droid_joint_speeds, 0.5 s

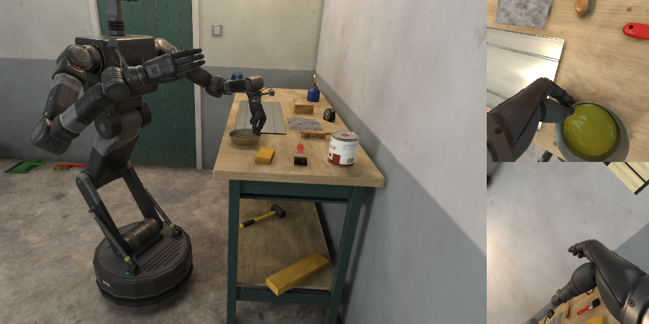R joints 32 43 -8 111 -81 30 -135, 498 -181 1071, 14 99 9, 93 -16 33, 96, tips 15 -12 123, 21 106 124, 4 106 125, -13 107 122, -28 104 102. L joints 41 43 -33 89 50 -101 101, 492 309 689, -4 -56 -83, -22 -80 55, 0, tips 17 -43 124, 26 -56 127, 6 -55 127, -10 -41 61, -21 -40 55. Torso joints 380. Camera 1156 -992 1210, -44 79 -42, 87 50 3

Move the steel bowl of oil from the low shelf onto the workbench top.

[0.00, 0.00, 0.00, 0.00, 0.00, 0.00, 0.00, 0.00, 0.000, 0.000, 0.000, 0.000, 0.000, 0.000, 0.000, 0.000, 0.000, 0.000, 0.000, 0.000, 0.000, 0.000, 0.000, -0.01, -0.01, -0.03, 0.00, -0.05, 0.02, 0.01, 1.00, 0.000, 0.000, 0.000, 0.000, 0.000, 0.000, 0.000, 0.000, 0.000, 0.000, 0.000, 0.000, 0.000, 0.000, 0.000, 0.000]
